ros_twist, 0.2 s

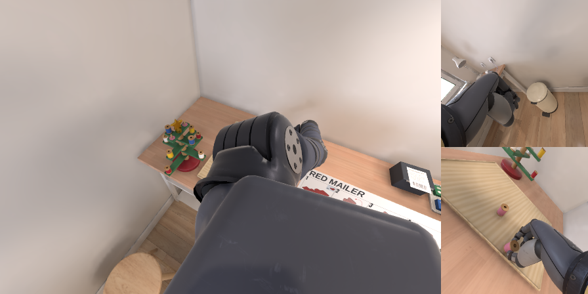R -23 -689 38, 0 0 -100, 100 5 0, 9, tips 15 31 124, 16 66 125, 7 44 70, -10 40 62, -21 39 56. L 338 410 118, 23 12 -97, -88 -41 -26, 0, tips 21 -44 80, 18 -48 125, 6 -43 74, -10 -40 66, -22 -39 60. Base. Head -71 52. Camera 74 -71 785, 20 -58 -79, -95 -32 0

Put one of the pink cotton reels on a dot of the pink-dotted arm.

right_twist: {linear: {x: 0.006, y: 0.000, z: 0.051}, angular: {x: 0.00, y: 0.00, z: 0.00}}
right_gripper: {position: 0.000}
right_thumb: {thumb_x: 0.000, thumb_y: 0.000, thumb_z: 0.000}
right_index: {index_x: 0.000, index_y: 0.000, index_z: 0.000}
right_middle: {middle_x: 0.000, middle_y: 0.000, middle_z: -0.009}
right_ring: {ring_x: 0.000, ring_y: 0.000, ring_z: -0.006}
right_little: {little_x: 0.000, little_y: 0.000, little_z: -0.006}
left_twist: {linear: {x: 0.000, y: 0.000, z: 0.000}, angular: {x: 0.00, y: 0.00, z: 0.00}}
left_gripper: {position: 0.000}
left_thumb: {thumb_x: 0.000, thumb_y: 0.000, thumb_z: 0.000}
left_index: {index_x: 0.000, index_y: 0.000, index_z: 0.000}
left_middle: {middle_x: 0.000, middle_y: 0.000, middle_z: 0.000}
left_ring: {ring_x: 0.000, ring_y: 0.000, ring_z: 0.000}
left_little: {little_x: 0.000, little_y: 0.000, little_z: 0.000}
cmd_vel: {linear: {x: 0.000, y: 0.000}, angular: {z: 0.00}}
head: {pan: 0.00, tilt: 0.00}
